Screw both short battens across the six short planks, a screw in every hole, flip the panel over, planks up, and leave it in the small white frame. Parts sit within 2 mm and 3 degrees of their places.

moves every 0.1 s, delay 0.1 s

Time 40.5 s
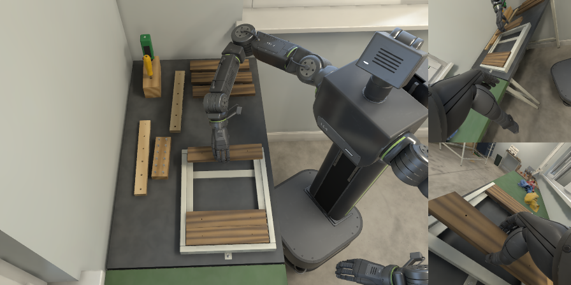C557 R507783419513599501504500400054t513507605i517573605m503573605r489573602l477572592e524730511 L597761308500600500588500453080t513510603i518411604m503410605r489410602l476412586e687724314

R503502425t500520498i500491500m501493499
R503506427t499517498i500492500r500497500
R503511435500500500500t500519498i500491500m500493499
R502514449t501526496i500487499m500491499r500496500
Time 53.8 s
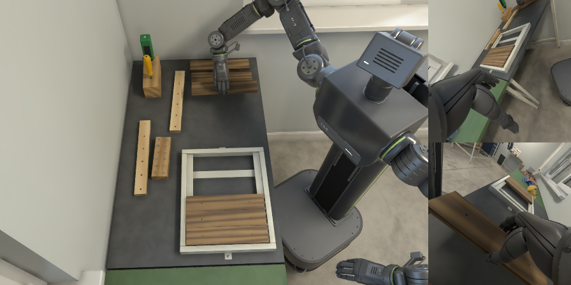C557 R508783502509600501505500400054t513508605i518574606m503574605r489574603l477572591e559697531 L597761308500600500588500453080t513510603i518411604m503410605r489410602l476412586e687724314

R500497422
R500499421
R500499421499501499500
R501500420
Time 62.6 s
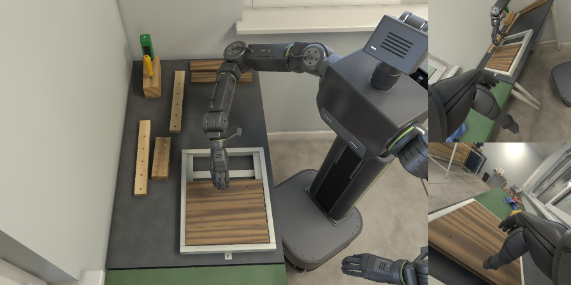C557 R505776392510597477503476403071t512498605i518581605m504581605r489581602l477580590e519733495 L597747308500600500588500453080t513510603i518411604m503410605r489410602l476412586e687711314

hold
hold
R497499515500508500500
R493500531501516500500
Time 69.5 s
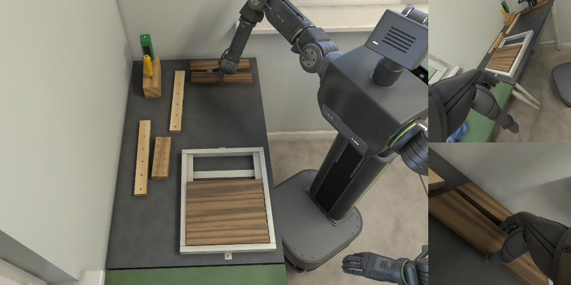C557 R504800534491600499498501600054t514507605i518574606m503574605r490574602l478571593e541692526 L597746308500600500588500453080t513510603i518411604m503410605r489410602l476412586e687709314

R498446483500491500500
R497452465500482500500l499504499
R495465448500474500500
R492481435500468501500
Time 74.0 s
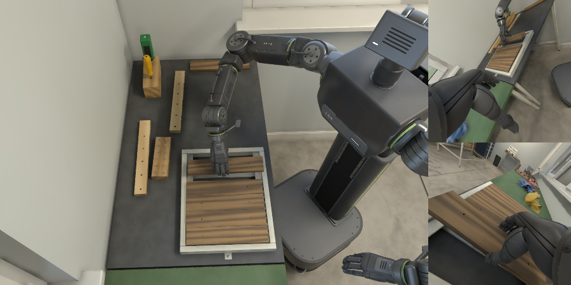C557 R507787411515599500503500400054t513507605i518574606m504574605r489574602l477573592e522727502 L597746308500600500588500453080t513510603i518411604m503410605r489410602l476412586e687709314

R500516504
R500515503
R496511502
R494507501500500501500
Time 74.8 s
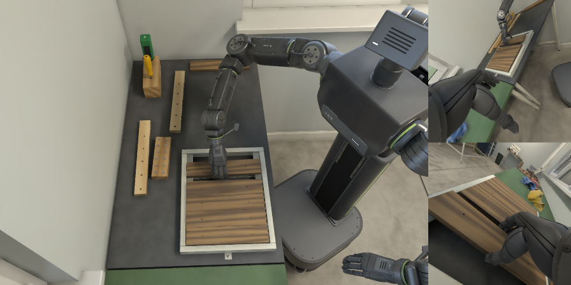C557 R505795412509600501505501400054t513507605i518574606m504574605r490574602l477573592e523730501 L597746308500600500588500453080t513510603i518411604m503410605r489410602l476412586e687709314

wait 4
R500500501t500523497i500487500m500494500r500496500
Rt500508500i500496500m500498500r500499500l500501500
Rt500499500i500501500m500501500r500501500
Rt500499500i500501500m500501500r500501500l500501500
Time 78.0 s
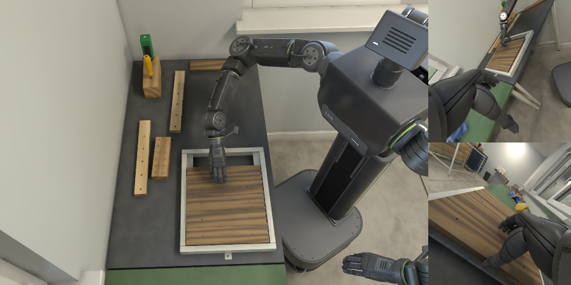C557 R504793405510597477504476403072t513496605i517581606m503581605r489582602l477579590e525733502 L597746308500600500588500453080t513510603i518411604m503410605r489410602l476412586e687709314

R500473514500505500500
R500468529501514500500
R500472543501524499500t500499500
R501482553502531498500
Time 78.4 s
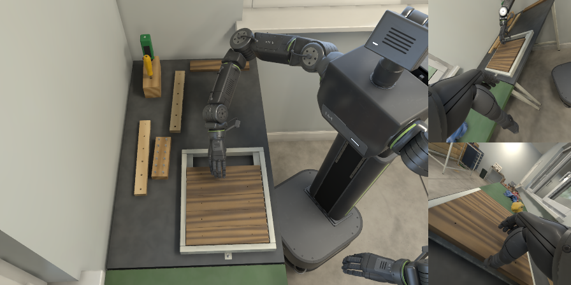C557 R503786410508597477496477403069t512499605i517581606m503581605r489582602l477579590e526728506 L597746307500600500588500453080t513510603i518411604m503410605r489410602l476412586e687709314

R502490556501534497500t501499500
R503495551501532497500
R504498545501528498500
R504498539501525498500
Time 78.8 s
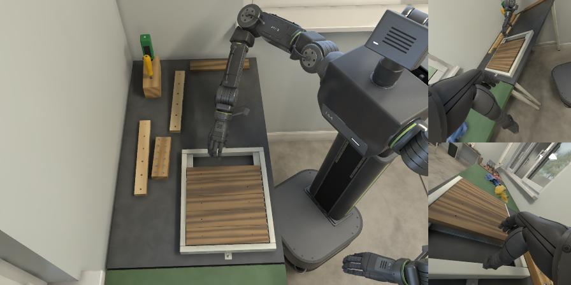C557 R503783427501597477461479410070t513498605i517581606m503581605r489582602l477579590e532711519 L597746308500600500588500453080t513510603i518411604m503410605r489410602l476412586e687709314

R503499541501526498500
R502498547501530498500
R501498554500535498500
R501497558500537498500
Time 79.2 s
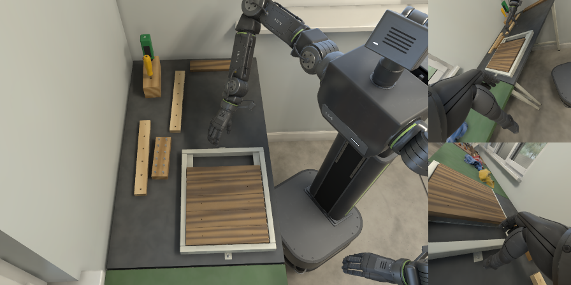C557 R504783441497598480437483424070t513498605i517581606m503581605r489582602l477579590e536699522 L597746308500600500588500453080t513510603i518411604m503410605r489410602l476412586e687709314

R501498559499538498500
R501498560500539498500
R500499560500539498500
R501500561501539497500
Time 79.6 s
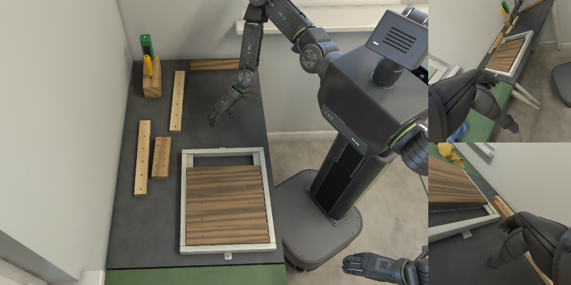C557 R504783459492598482412484456070t513498605i517581606m503581605r489582602l477579590e541689525 L597746308500600500588500453080t513510603i518411604m503410605r489410602l476412586e687709314

R500500561501539497500
R501500561501539497500
R500500561501539497500
R500500561501539497500
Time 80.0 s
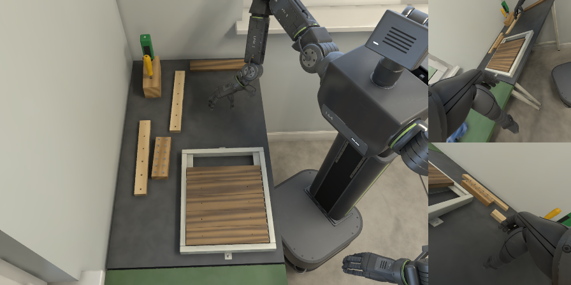C557 R504782478488598486401487495070t513498605i517581606m503581605r489582602l477579590e545682526 L597746308500600500588500453080t513510603i518411604m503410605r489410602l476412586e687709314

R500500561500539496500
R500500562500539496500
R500500562500539497500
R500500562500539497500
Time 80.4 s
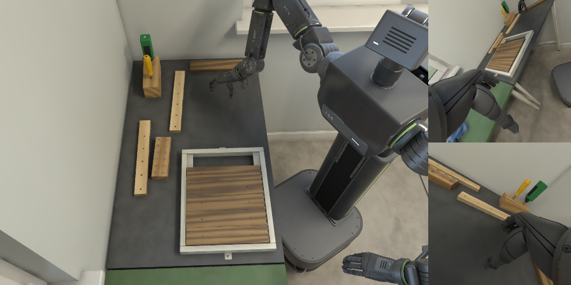C557 R503782497487599491407491536070t513498605i517581606m503581605r489582602l477579590e548678526 L597746308500600500588500453080t513510603i518411604m503410605r489410602l476412586e687709314

R500500561500539497500
R500500561499539497500
R500500561499539497500
R500501561499539497500
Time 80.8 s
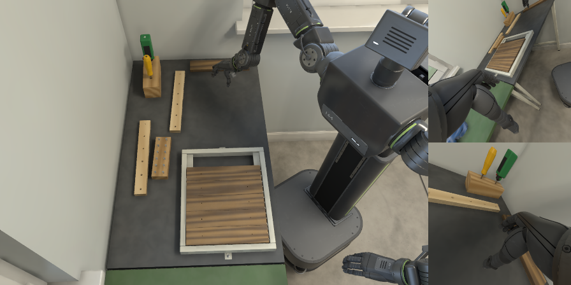C557 R503782518487599495433495574070t513498605i517581606m503581605r489582602l477579590e550675526 L597746308500600500588500453080t513510603i518411604m503410605r489410602l476412586e687709314

R500501561499539497500
R500502561498539497500
R500506563498538497500
R499512565498537497500
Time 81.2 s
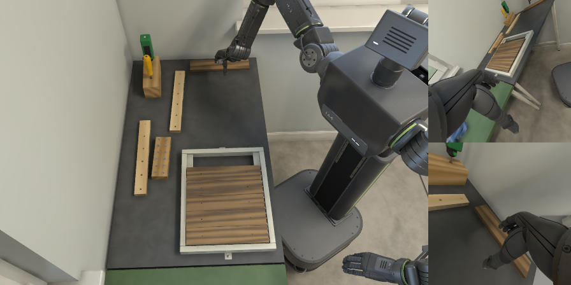C557 R503783537489599499468498595070t513498605i517581606m503581605r489582602l477579590e550675526 L597746308500600500588500453080t513510603i518411604m503410605r489410602l476412586e687709314

R499517558498530498500
R499521547499521499500
R500518531499512499500
hold
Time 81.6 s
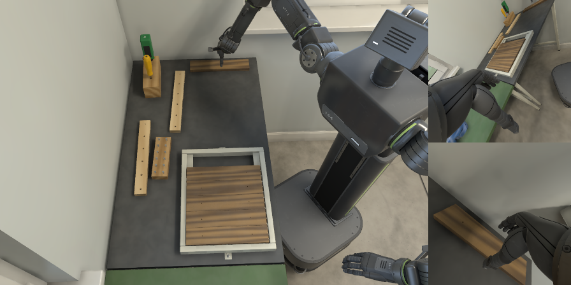C557 R503788552491600499493500600070t513498605i517581606m503581605r489582602l477579590e547679526 L597746308500600500588500453080t513510603i518411604m503410605r489410602l476412586e687709314

hold
hold
hold
R500502500
R499512500
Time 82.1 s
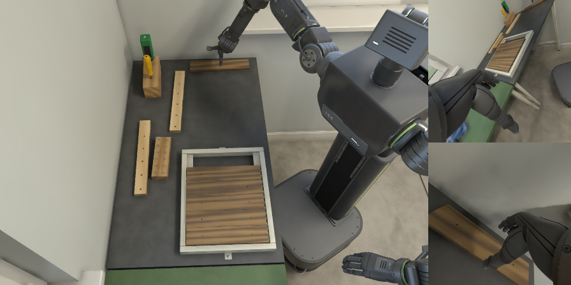C557 R503790555491600499496500600070t513498605i517581606m503581605r489582602l477579590e545682526 L597746308500600500588500453080t513510603i518411604m503410605r489410602l476412586e687709314

R497523499501500500500
R497530499
R497529499
R499521499
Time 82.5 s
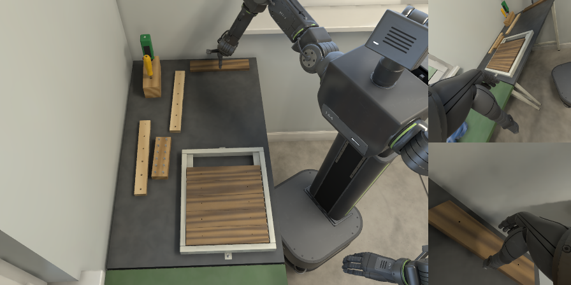C557 R502795555491600500496500600070t513498605i517581606m503581605r489582602l477579590e543687526 L597746308500600500588500453080t513510603i518411604m503410605r489410602l476412586e687709314

hold
hold
hold
hold
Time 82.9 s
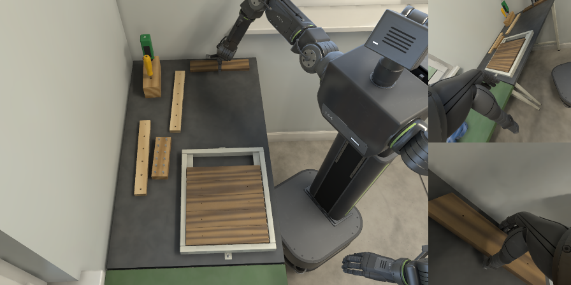C557 R502801555491600500496500600070t513498605i517581606m503581605r489582602l477579590e541691526 L597746308500600500588500453080t513510603i518411604m503410605r489410602l476412586e687709314

Rt500501500i500499500m500497501r500497500l500496501
Rt500507500i500493500m500491501r500492500l500494502
Rt500510500i500490500m500489500r500489500
Rt500509499i500491499m500496499r500495500l499498500
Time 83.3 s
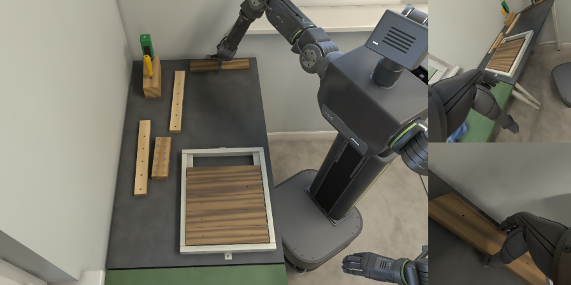C557 R502801555491600500496500600058t513504605i517574606m503574606r489574602l478572593e541691526 L597746308500600500588500453080t513510603i518411604m503410605r489410602l476412586e687709314

Rt500499500i500503500m500501499l499503499
R500499500t500510501i500501501m500500499r500499500
Rt501520500i500494501m500496500r500498500
Rt501522498i500490500m500495500r500497500
Rt501521497i500489499m500492499r500496500l499502499
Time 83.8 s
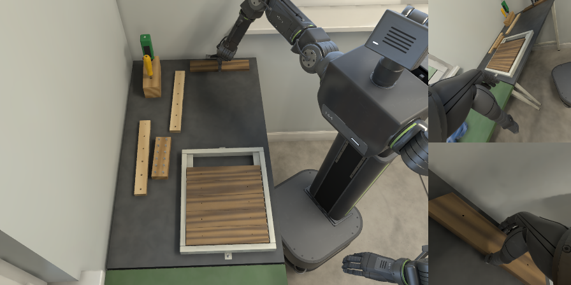C557 R502801555491600500496500600056t513506605i517575606m503574605r489574602l478571593e541691526 L597746308500600500588500453080t513510603i518411604m503410605r489410602l476412586e687709314

Rl499501499
R501497500t500521497i500489499m501491499r501495500l499500499
R501486500l499501499
R501473498m501492500l499502499
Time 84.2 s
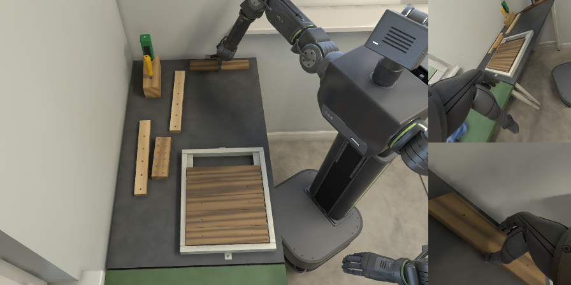C557 R502800555492600500496500600055t514507605i517574605m503573605r490573602l477569593e541691526 L597746308500600500588500453080t513510603i518411604m503410605r489410602l476412586e687709314

R499457491500496501500
R497449480500491501500
R494455462500481501500
R491469446500473500500
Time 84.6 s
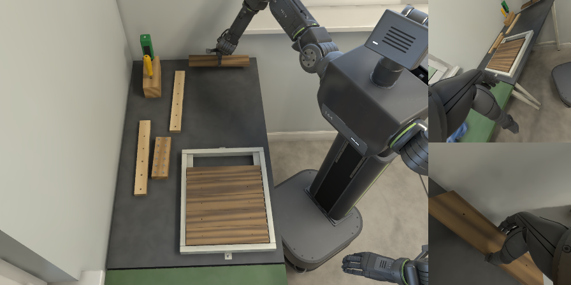C557 R501788552491600500491499600055t514506605i518573605m504573605r490573602l477569593e545682526 L597746308500600500588500453080t513510603i518411604m503410605r489410602l476412586e687709314

R489484434500467501500
R487493429500464501500
R487498426499463501500
R487499426499463501500
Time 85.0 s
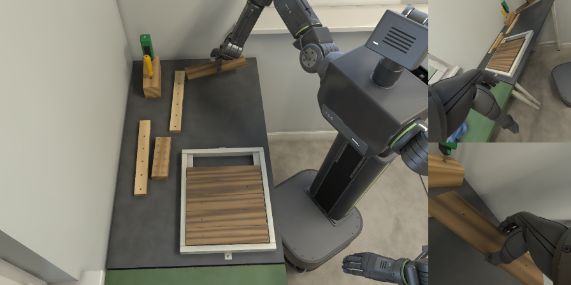C557 R498783532491600498459498591055t514506605i518573605m504573605r490573602l477569593e548676526 L597746308500600500588500453080t513510603i518411604m503410605r489410602l476412586e687709314

R487500425499462501500
R487500426499462501500
R487500425499462501500
R487499426500463501500
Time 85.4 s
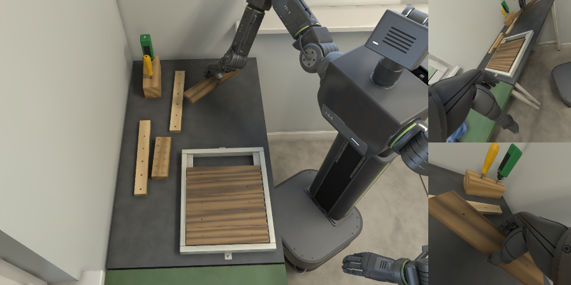C557 R493783509492600494426499568055t514506605i518573605m504573605r490573602l477569593e547678526 L597746308500600500588500453080t513510603i518411604m503410605r489410602l476412586e687709314

R486499425500463502500
R486499425499462502500
R486500425499462501500
R487500425499462501500
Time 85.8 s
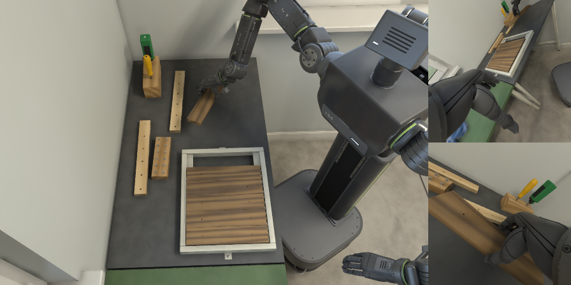C557 R489783486494599491406498534055t514506605i518573605m504573605r490573602l477569593e543684525 L597746308500600500588500453080t513510603i518411604m503410605r489410602l476412586e687709314

R487500426500463501500t499522497i500490500m500493499l500502498
R487499426499463502500
R489499430499463501500
R493499435499462501500
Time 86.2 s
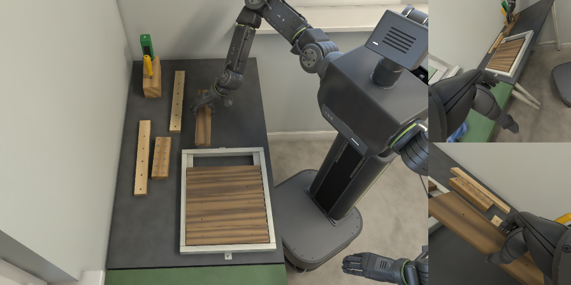C557 R485783463498599490400497494055t514507605i518574606m503573605r490573602l478569593e538694524 L597746308500600500588500453080t513510603i518411604m503410605r489410602l476412586e687709314

R500499445499462501500
R507499453498462501500
R513498462498462501500
R517499469498462501500
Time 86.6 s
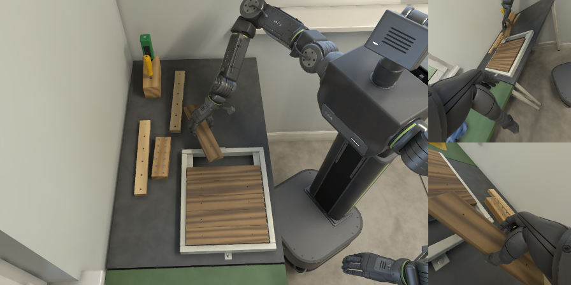C557 R485783446502599489410497456055t513507605i518574606m503573605r490573602l478569593e534703521 L597746308500600500588500453080t513510603i518411604m503410605r489410602l476412586e687709314

R520499475498463501500
R523499478498463500500
R524499480498463500500
R525499481498463500500
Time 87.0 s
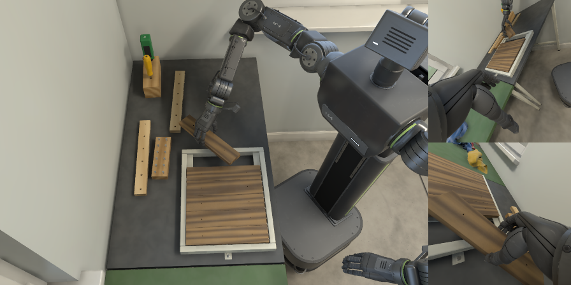C557 R492783438506599490435496424055t513507605i518574606m503573605r490573602l478569593e533706520 L597746308500600500588500453080t513510603i518411604m503410605r489410602l476412586e687709314

R526500480498463500500
R527501478498463500500
R527503476498463500500
R525505474498464499500
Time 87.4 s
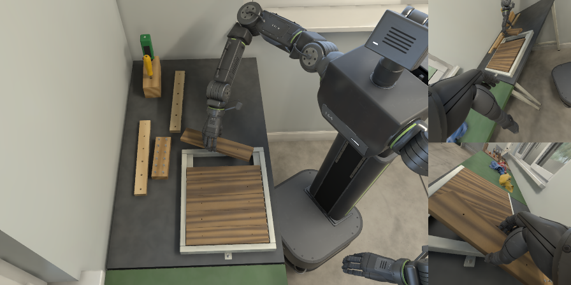C557 R499783432509599492469495405055t513507605i518574606m503573605r490573602l478570593e531709519 L597746308500600500588500453080t513510603i518411604m503410605r489410602l476412586e687709314

R521508474498471499500
R516509475498478500500
R510507483499487500500
R506504490
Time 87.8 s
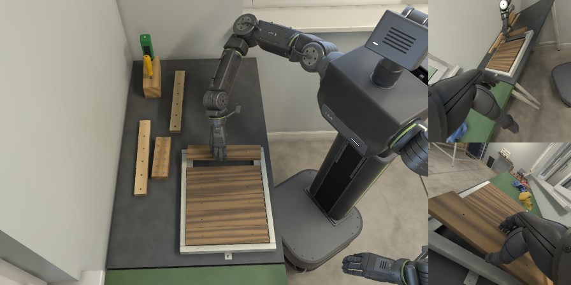C557 R506786424512599494500493400055t513507605i518574606m503573605r490573602l478570593e528718513 L597746308500600500588500453080t513510603i518411604m503410605r489410602l476412586e687709314

hold
hold
hold
R499504502499499502500
R499510504499498503500
